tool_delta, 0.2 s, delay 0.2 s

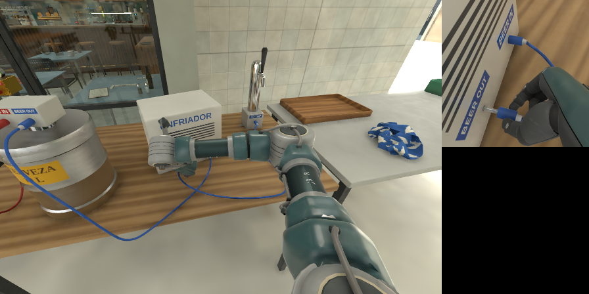R -158 468 521, -48 77 41, 85 31 42, 4, tips 17 33 124, 16 59 126, 6 45 62, -10 43 56, -22 42 51. Base. Head -44 36. Camera 523, 0 59 81, 100 0 0

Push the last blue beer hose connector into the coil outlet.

R505498502500500500496t501517494i503483493m500500500r500500500l500500500 B500500500
